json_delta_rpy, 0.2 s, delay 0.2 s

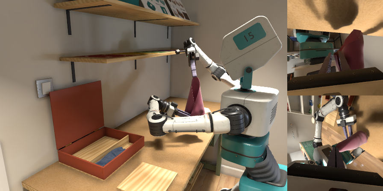R 366 -50 404, -44 53 -72, 26 -70 -67, 2. L 332 9 156, -74 -54 -40, 59 -81 0, 28. Base. Camera -179 1092 596, 62 -75 -25, -77 -63 -1

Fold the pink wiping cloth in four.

{"right": {"grip": 0.03}, "left": {"grip": 0.16}}
